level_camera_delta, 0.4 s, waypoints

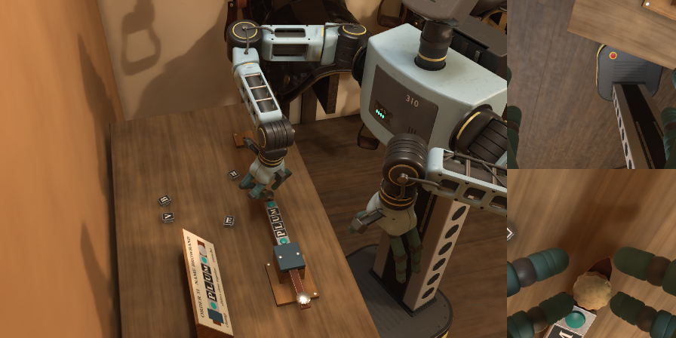R 9 1001 951, -13 98 16, 76 0 66, 26, tips 19 -21 109, 19 21 109, -19 21 109, -19 -21 109. L 232 802 613, 0 100 0, -54 0 84, 112, tips 19 66 131, 19 -66 131, -19 -66 131, -19 66 131. Base. Camera 1071, -1 70 72, 100 1 0

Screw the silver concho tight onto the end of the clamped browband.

R492501481500383500500t500500500i500500500m500500500r500500500 L500500500500500500500 B500500500
